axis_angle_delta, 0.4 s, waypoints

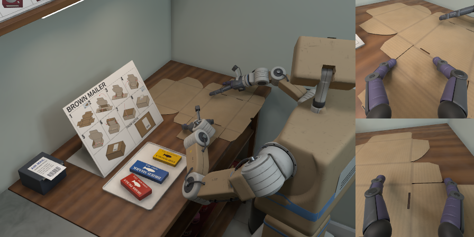R 653 -369 21, 83 24 -50, 20 -97 -13, 126, tips 0 -74 146, 0 75 146. L 552 -75 19, 63 -59 -50, -62 -77 13, 81, tips 0 49 146, 0 -49 146. Base. Camera -327 1030 1058, 54 -61 -58, -75 -67 0

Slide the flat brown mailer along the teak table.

right position: -8.2 -0.8 -0.1; rotation: 0.03 0.00 1.00 4.3; thumb: 0.0 0.0 0.0; index: 0.0 -0.3 0.1
left position: -7.5 -0.6 -0.1; rotation: -0.29 0.39 -0.87 1.3; gripper: 7.8; thumb: 0.0 0.1 0.0; index: 0.0 0.4 0.0
base: 0.0 0.0 0.0
